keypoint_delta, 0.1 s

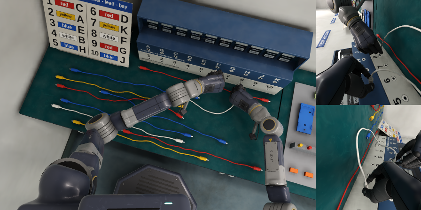R 329 1096 388, 21 56 80, -96 -4 28, 2, tips 14 35 124, 16 58 126, 6 45 64, -10 43 57, -22 42 52. L 217 1017 420, 25 56 79, -96 4 28, 2, tips 14 -35 124, 16 -58 126, 6 -45 64, -10 -43 57, -22 -41 52. Base. Camera 1148, -1 96 28, 100 1 0

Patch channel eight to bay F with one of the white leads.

R500500500496499500505499498t501507498i501493498m500500500r500500500l500500500 L500500500505499499496500501t501493498i501507498m500500500r500500500l500500500
